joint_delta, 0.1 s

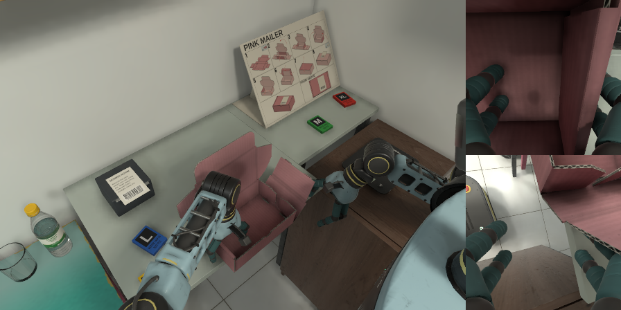R joints -32 33 15 140 52 -80 34, 337 -238 889, 35 38 -86, 92 -32 23, 72, tips 19 -44 131, 19 45 131, -19 44 131, -19 -44 131. L joints 68 14 -85 84 69 -87 -27, 454 3 867, 0 1 -100, 11 99 1, 80, tips 19 49 131, 19 -48 131, -19 -47 131, -19 49 131. Torso joints 728. Base. Camera 135 288 1639, 49 -49 -72, -72 -70 -1

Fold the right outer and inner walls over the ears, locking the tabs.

R732538302480398360677502t500500500i500502499m500500500r500500500 L497481477481481494504485t500500500i500508504m500502500r500500499
